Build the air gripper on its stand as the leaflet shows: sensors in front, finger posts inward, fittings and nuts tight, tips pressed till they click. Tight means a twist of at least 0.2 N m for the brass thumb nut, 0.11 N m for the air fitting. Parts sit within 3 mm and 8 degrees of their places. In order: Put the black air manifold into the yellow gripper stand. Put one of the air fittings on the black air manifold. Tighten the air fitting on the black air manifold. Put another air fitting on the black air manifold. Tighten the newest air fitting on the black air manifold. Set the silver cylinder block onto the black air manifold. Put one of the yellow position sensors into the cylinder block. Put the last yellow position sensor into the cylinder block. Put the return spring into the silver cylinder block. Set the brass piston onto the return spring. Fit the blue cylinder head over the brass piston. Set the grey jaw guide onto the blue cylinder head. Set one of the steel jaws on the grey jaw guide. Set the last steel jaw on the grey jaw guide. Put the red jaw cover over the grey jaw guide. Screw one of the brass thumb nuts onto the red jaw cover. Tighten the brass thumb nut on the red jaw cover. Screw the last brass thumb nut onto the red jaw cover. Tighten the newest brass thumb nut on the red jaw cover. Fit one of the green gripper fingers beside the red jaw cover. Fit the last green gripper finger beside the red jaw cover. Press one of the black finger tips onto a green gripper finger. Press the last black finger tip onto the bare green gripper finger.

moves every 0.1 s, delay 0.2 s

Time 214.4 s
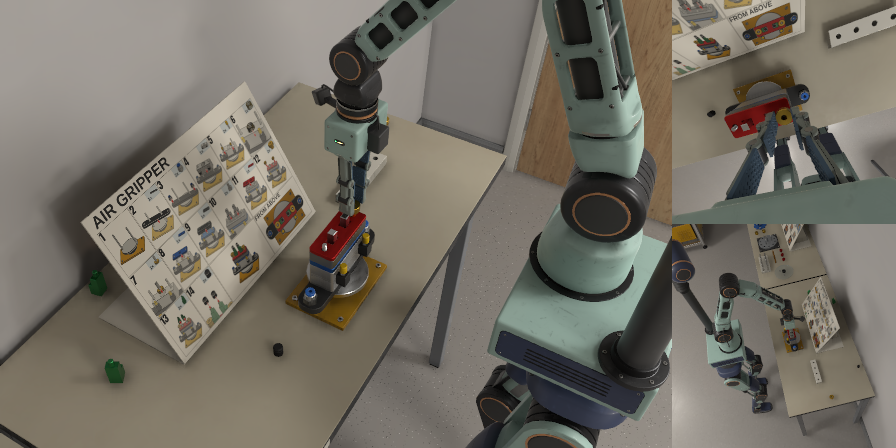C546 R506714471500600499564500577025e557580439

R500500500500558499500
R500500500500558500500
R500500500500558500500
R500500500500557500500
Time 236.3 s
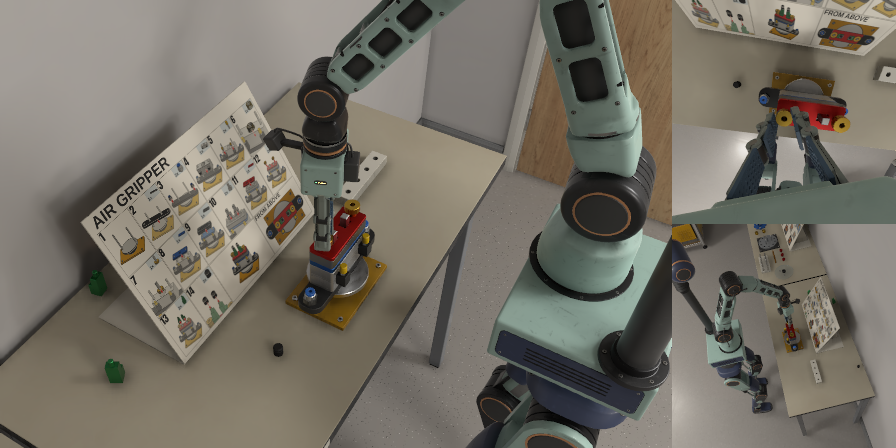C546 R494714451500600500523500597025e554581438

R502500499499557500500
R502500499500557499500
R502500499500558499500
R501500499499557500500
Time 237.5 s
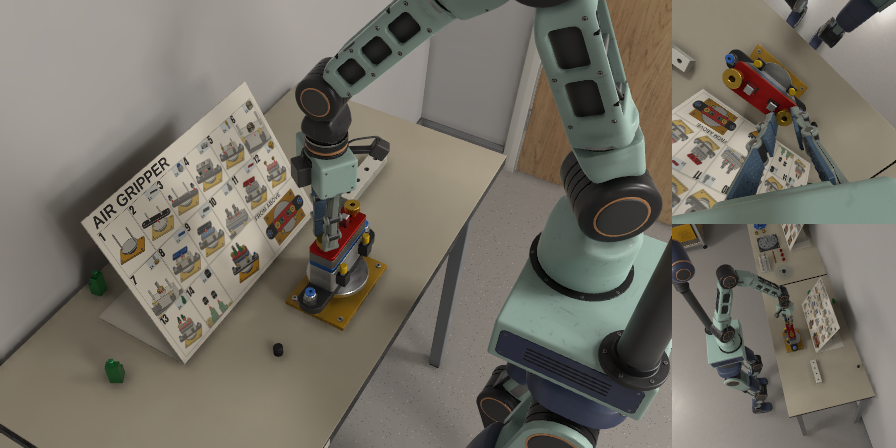C546 R495714451501600500531500405025e550581425

R500500500500538500500
R500500500500531500500e494504486
R500501500500528500500e490508474
R500500500500519500500e491508476
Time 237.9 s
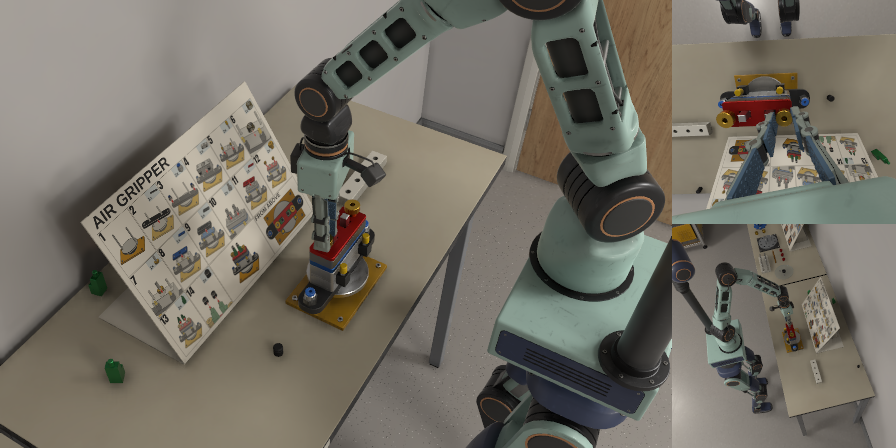C546 R495714451501600500465500406025e548582420

hold
R500500501500501500500
hold
R500500501500500500510
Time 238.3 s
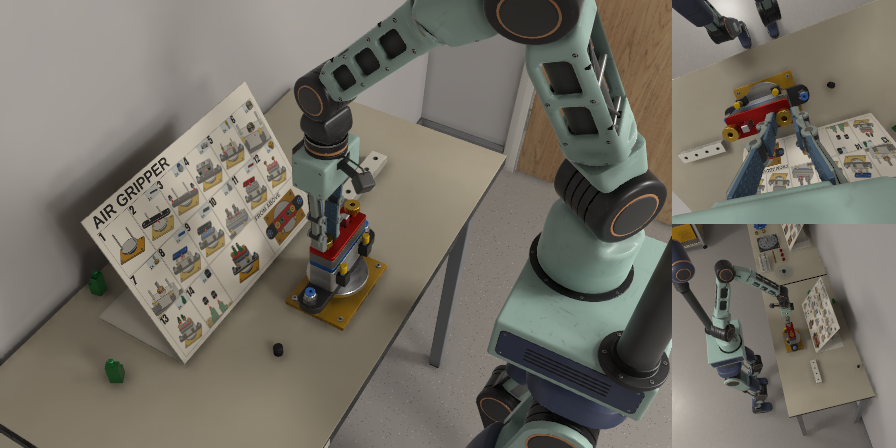C546 R495714451500600500445500417025e545584412

R500500501500500500508
Re498502495
hold
R500500499500498500500
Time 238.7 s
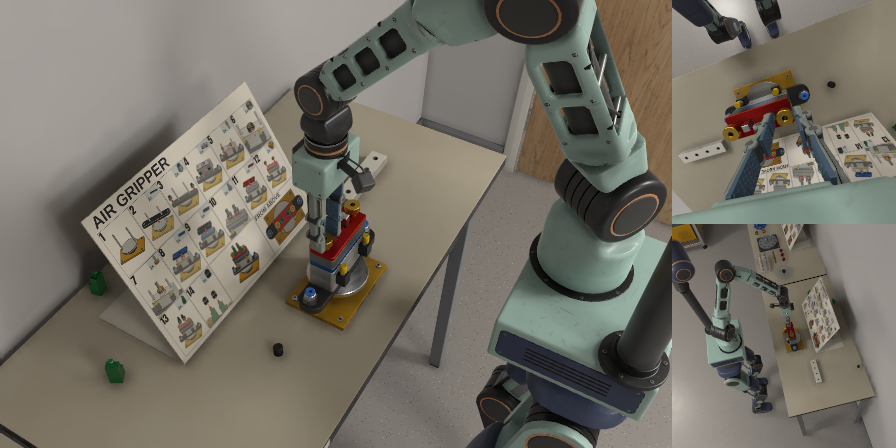C546 R495714451500600500445500417033e545584412

R500500500500480500500
R500499500500458500500
R500499500500446500500
R500499500500443500500
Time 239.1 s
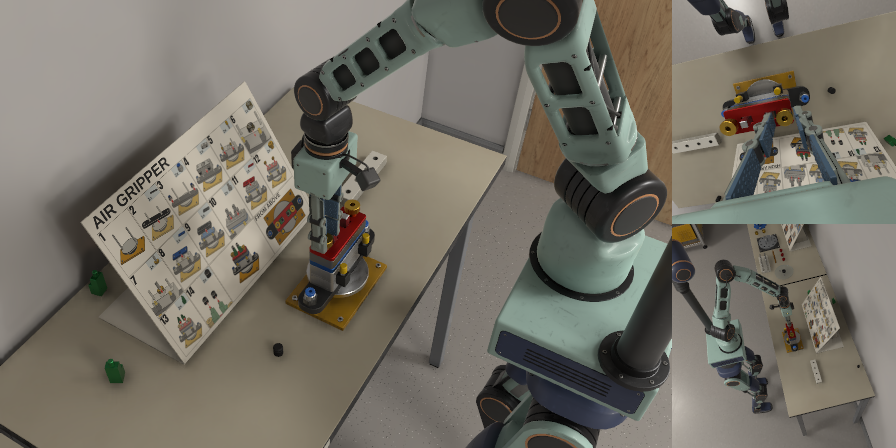C546 R495714451501600500463500407033e545584412

R500500500500442500500
R500500500500443500500
R500500500500443500500
R500500500500443500500
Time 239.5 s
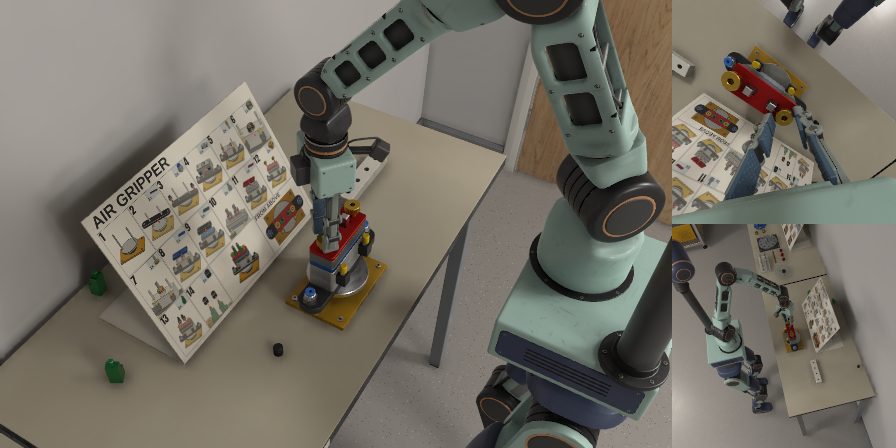C546 R495714451501600500546500411033e548582419

R500500500500443500500
R500500499500443500500
R500500500500443500500
R500500500500443500500
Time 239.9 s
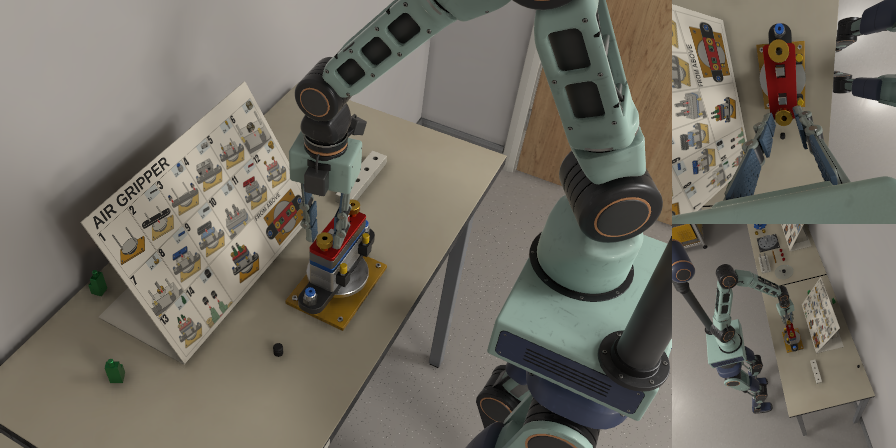C546 R495714451501600500598500478033e550581424

R500500500499444500500
R500500500500443500500
R500500500500443500500
R500500500500443500500
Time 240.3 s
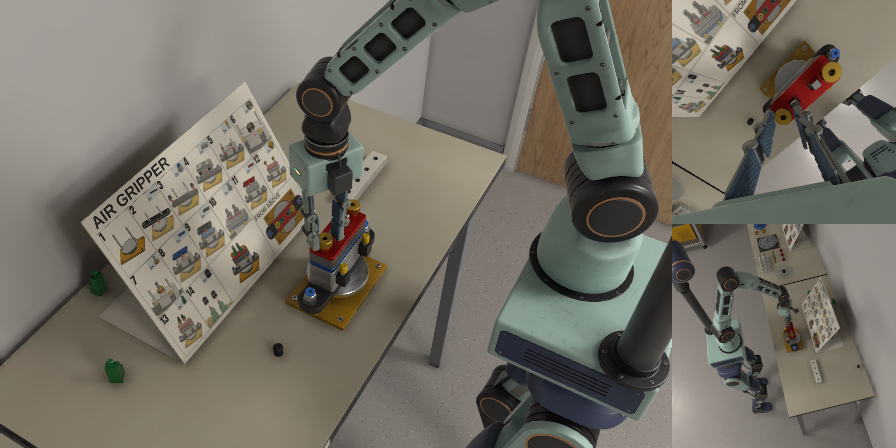C546 R495714451500600500574500568033e552581430

R500500500500443500500
R500500500500443500500
R500500500500442500500
R500500500500443500500
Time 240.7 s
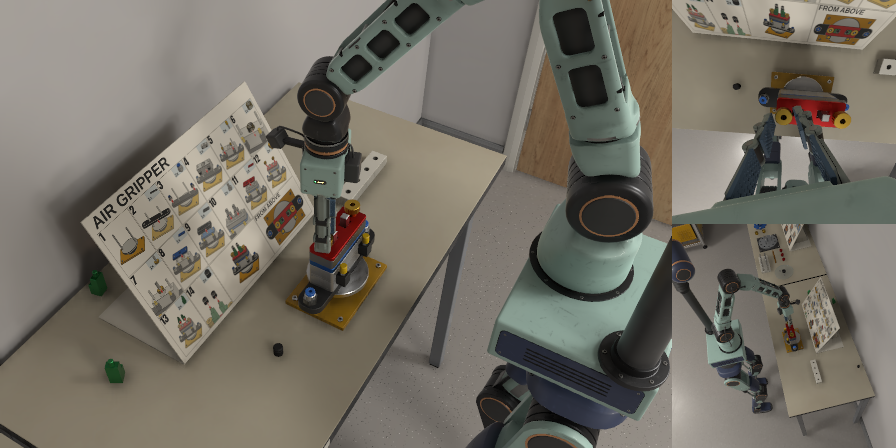C546 R495714451500600500507500600033e553580433

R500500500500443500500
R500500500500443500500
R500500500500443500500
R500500500500443500500
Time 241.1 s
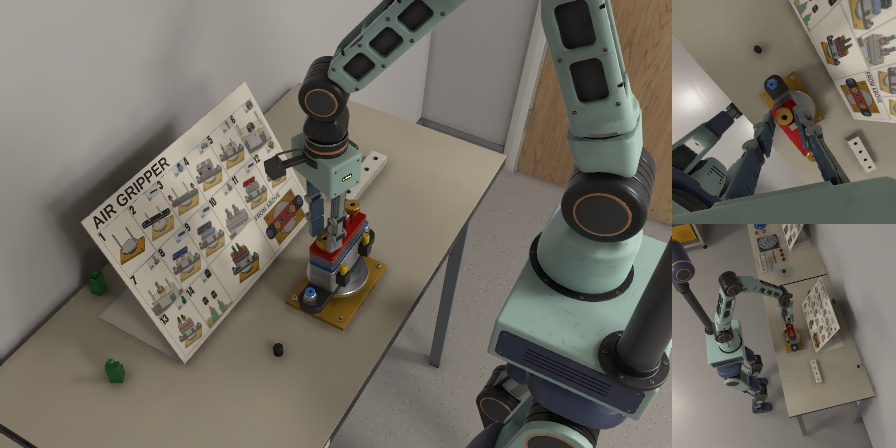C546 R495714451500600500428501570033e554581438

R500500500500443500500
R500500500500443500500
R500500500500444500500
R500500500500443500500e502501508
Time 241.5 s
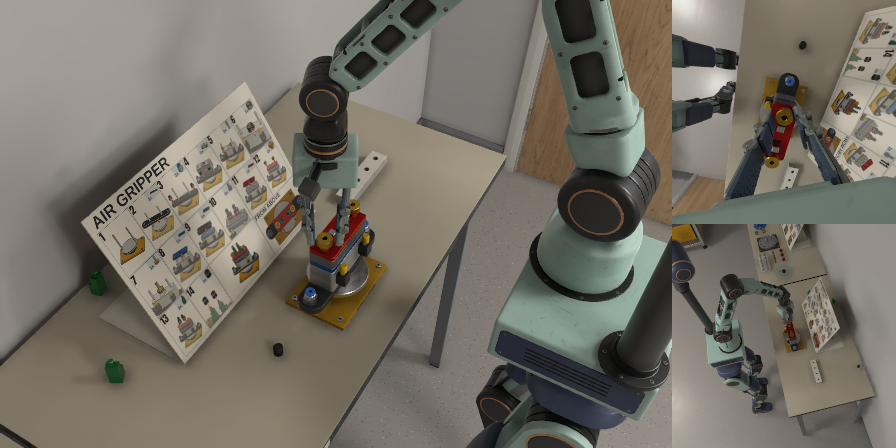C546 R494714451501600500400501491033e555581442

R500500500500443500500
R500500500500444500500
R500500501500452500500
R500500500500463500500e504503514
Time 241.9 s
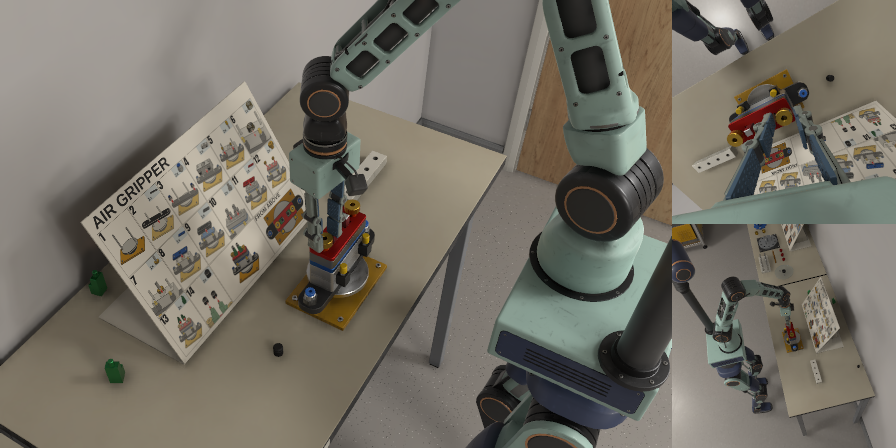C546 R494714451501600500451500413033e556582448

R500500499500468500500e506505521
R501501500499472500500e507508529
R500500501499484500500e506507522
R500500500500495500500
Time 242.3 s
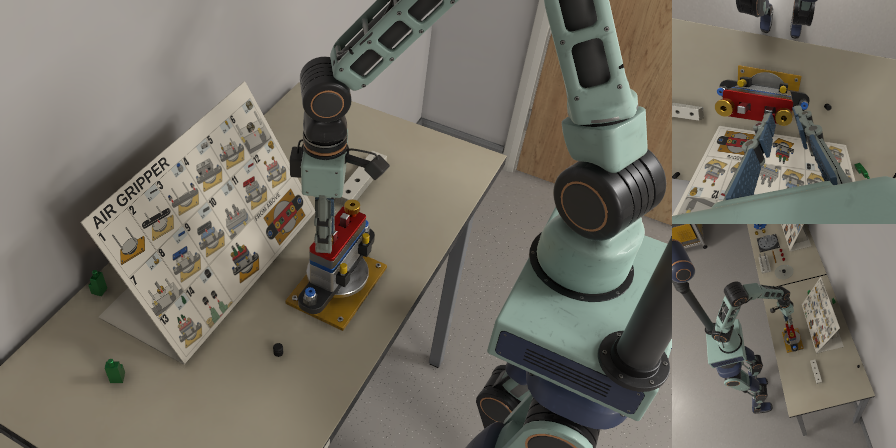C546 R495714451501600500496500400033e558583453

hold
hold
R500500501500501500483
hold
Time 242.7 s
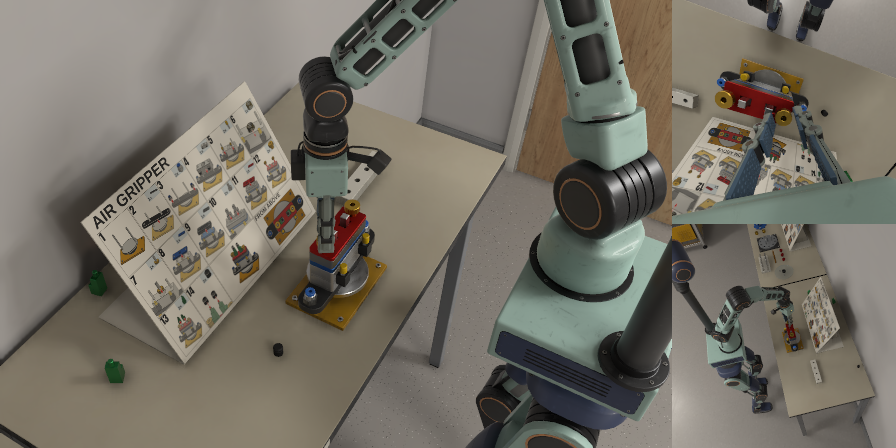C546 R495714451501600500505500400033e559585458

hold
hold
hold
hold
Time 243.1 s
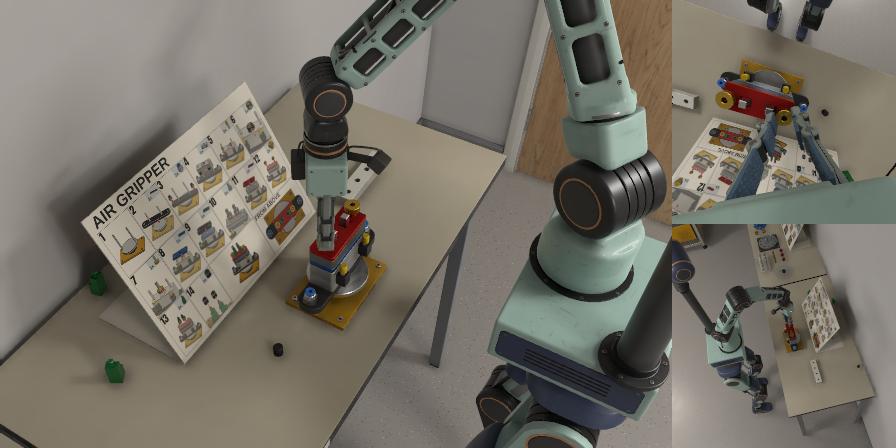C546 R495714451501600500504500400025e559585458

R500500500500505500500e501501504
R500500500500526500500e500500502
R500500500500547500500
R500500500500556500500
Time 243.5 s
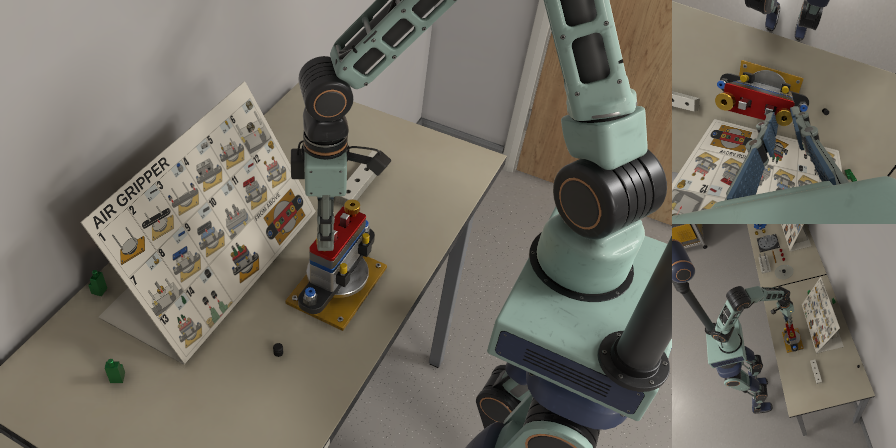C546 R495714451501600500496500400025e559585459

R500500500500557500500
R500500501500556500500
R500500501500557500500
R500500501500557500500
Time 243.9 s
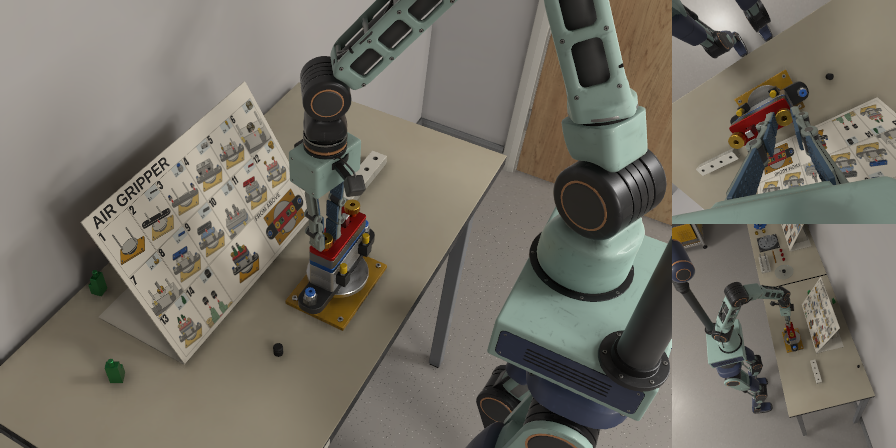C546 R494714451501600500424500436025e558583454

R501500501501557500500
R501500501501557500500
R501500501500557500500
R501500501500558500500
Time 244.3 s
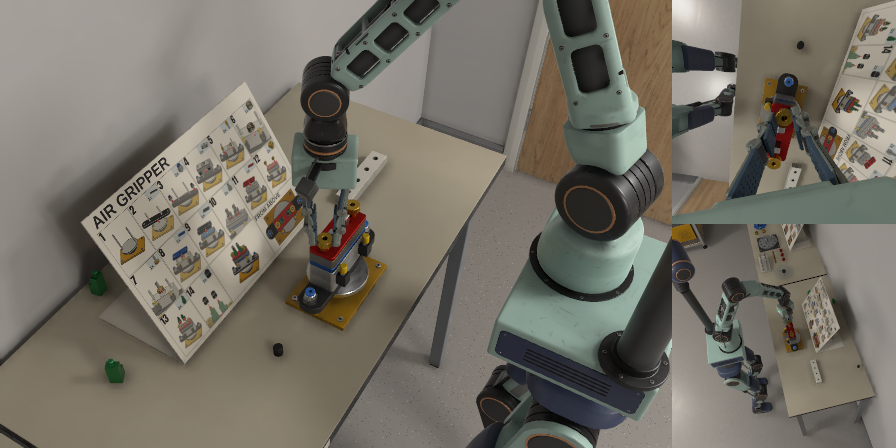C546 R494714451500600500401501515025e556582447

R501500501500557499500
R501500501500557499500
R502500501500557499500
R502500500500557499500
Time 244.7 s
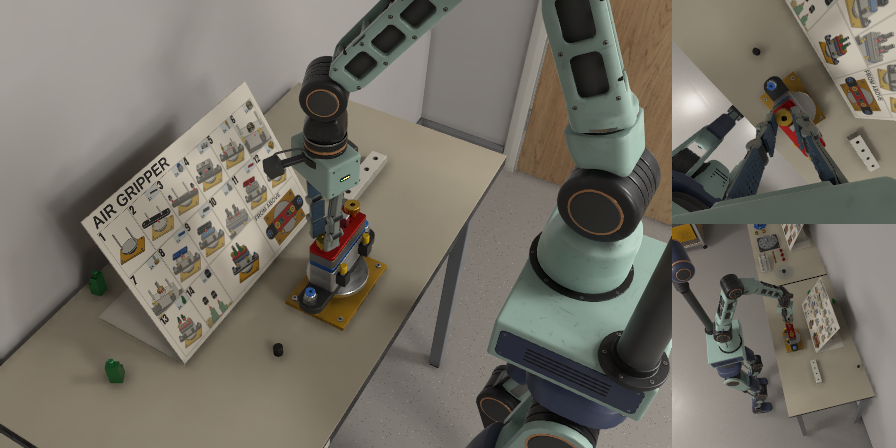C546 R494714451500600499448501585025e555581442

R502500500500558499500
R502500500500557499500
R502500500500557499500
R502500500500557499500
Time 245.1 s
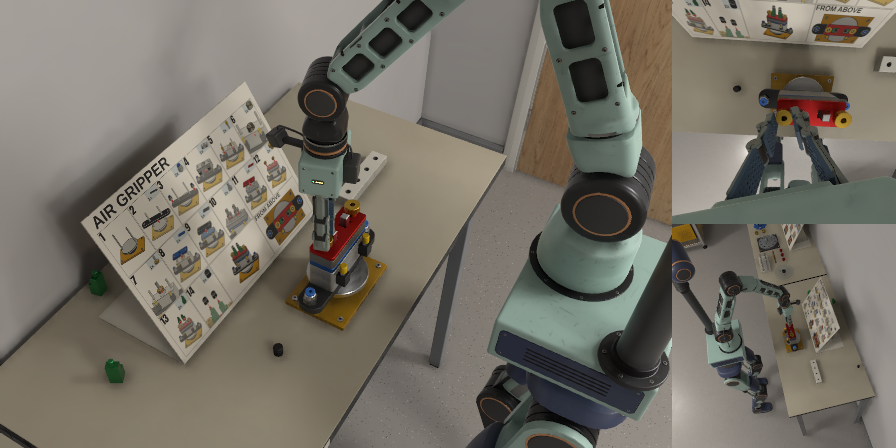C546 R494714451500600500531500595025e554581438

R502500499500557500500
R502500499500557500500
R501500499499557500500
R501500499499557500500
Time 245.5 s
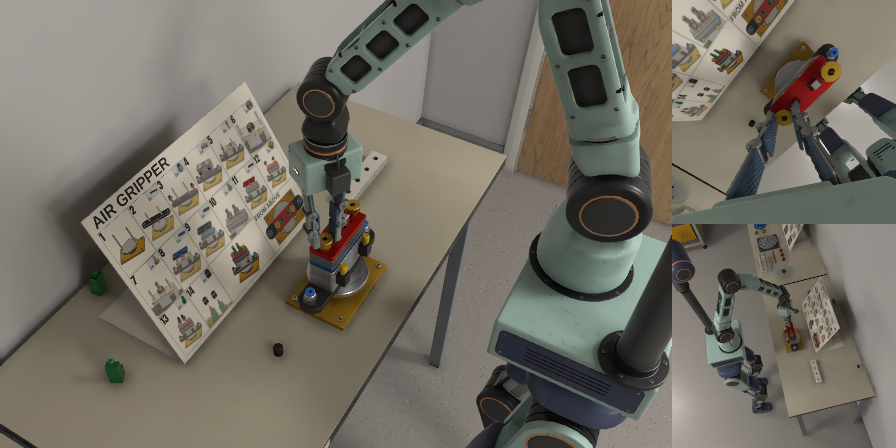C546 R494714451500600500596500528025e552581432

R501500499500557500500
R501500499500557500500
R500500499500557500500
R500500499500557500500
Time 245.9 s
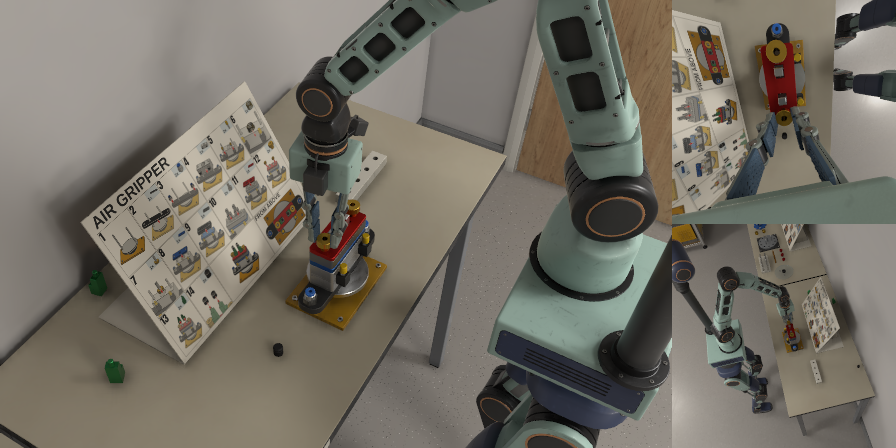C546 R495714451500600500589500454025e551581429

R500500499500557500500
R500500500500557500500
R500500500500556500500
R500500500500548500500e494503485
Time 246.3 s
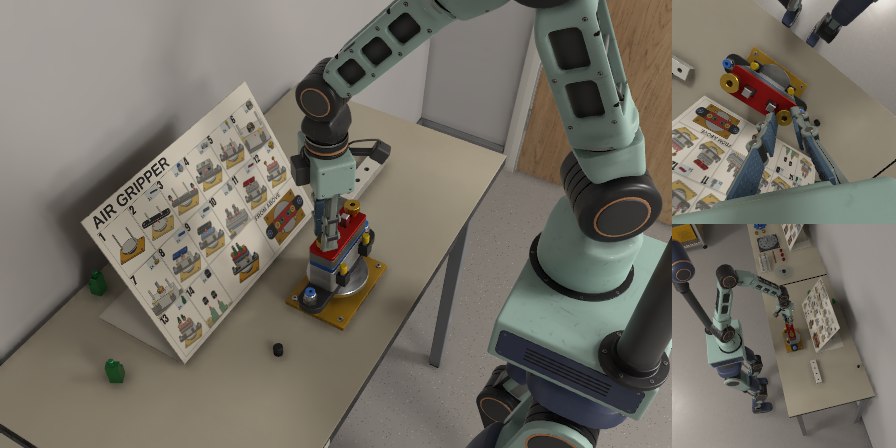C546 R495714451501600500523500403025e550581425

R500501500500543500500e491506477
R500501500500535500500e489508472
R500500500500519500500
hold
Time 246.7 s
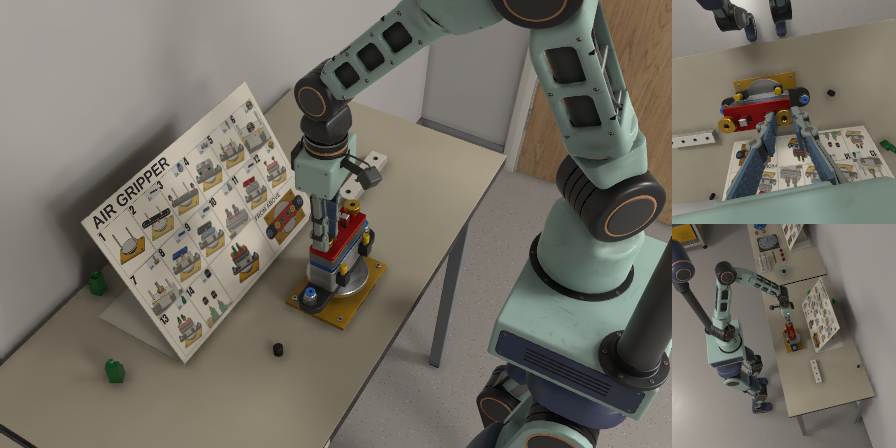C546 R495714451501600500454500411025e547583417

hold
R500500501500500500510
R500500501500500500508e498502496
Re497503493
